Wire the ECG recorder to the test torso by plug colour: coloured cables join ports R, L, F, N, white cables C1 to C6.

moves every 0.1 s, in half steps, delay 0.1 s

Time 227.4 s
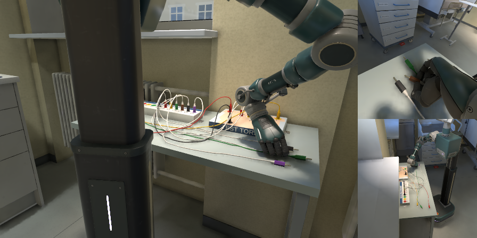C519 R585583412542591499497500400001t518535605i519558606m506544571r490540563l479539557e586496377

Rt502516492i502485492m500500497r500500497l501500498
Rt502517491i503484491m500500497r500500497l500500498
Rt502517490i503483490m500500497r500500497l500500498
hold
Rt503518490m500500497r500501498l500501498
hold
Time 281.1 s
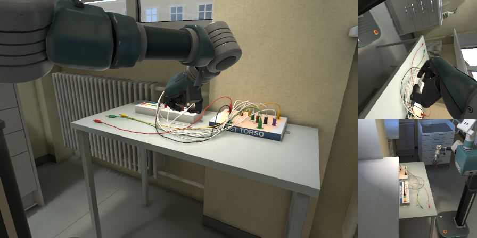C519 R506542394525582552410500543010t517529606i518564608m507544574r490540566l479539560e453493315

hold
R498500506
R495500516504500501500
R491500531510502503500
R488500546516502505500e504516511
R484500561521502506500e507518513
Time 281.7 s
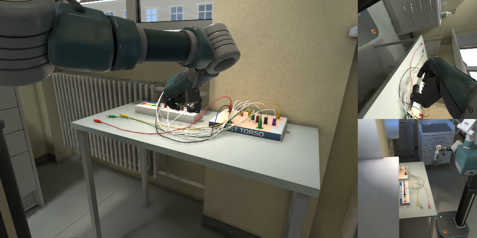C519 R505542397524580555410497543010t517529606i518564608m507544574r490540566l479539560e453496316

R481498574525504507500e509522517
R476494587530506510500e509530522
R472490599533506513500e509534527
R469484610536508515500e512540534
R467478616538510519500e512542537
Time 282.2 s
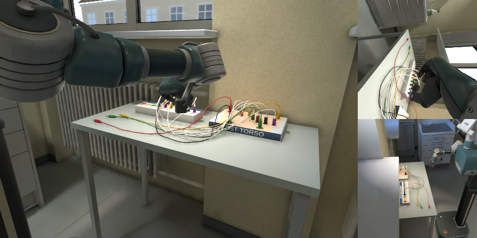C519 R500540419520566572413479544010t517529606i518564608m507544574r490540566l479539560e455503322

R462472622540510523500e513544543
R460464625541512526500e515546549
R457460628540512530500e517546553
R456458627536512535500e519546557
R451456626531512539500e520544563
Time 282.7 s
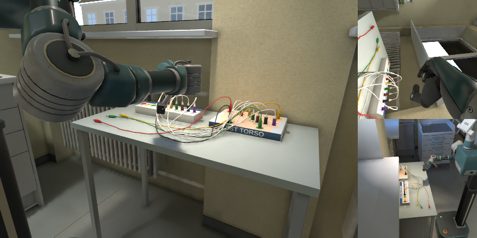C519 R490531450516543589426446540010t517529606i518564608m507544574r490540566l479539560e460514334

R447456626527512541500e520542566
R441458621520510543500e522540570
R434464616512506544500e524536574
R423470610503502545500e527530576
R414476606496498545500e533522578
